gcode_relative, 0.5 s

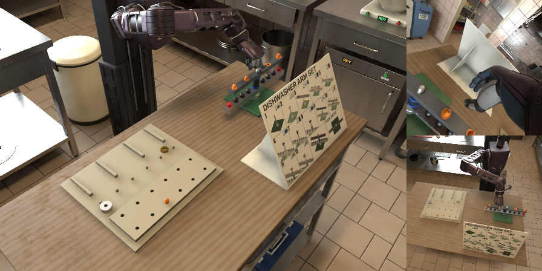R 556 -47 203, 8 3 -100, 99 -8 8, 24, tips 13 21 104, 20 57 105, 5 58 105, -8 33 55, -18 33 50. Base. Camera 957 -1120 913, -36 64 -68, 86 51 1

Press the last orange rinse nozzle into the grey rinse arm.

G91 G1 X-5.2 Y-115.9 Z-12.9 A-0.2 B0.6 C-6.3 S24.0
